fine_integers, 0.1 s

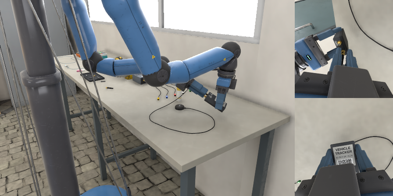R 528 -243 68, -5 9 -99, -82 -58 -1, 55. L 495 -173 104, 50 -71 -50, 16 65 -75, 14. Base. Camera -197 -911 477, 45 81 -37, 86 -50 -4
52766,-24279,6816,-27371,14115,1329,5461,49477,-17341,10417,-969,23361,-11303,1445,0,0,0

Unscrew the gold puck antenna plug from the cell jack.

52756,-24271,6860,-27367,14115,1336,4480,49479,-17340,10452,-1017,23354,-11329,45,8,8,0
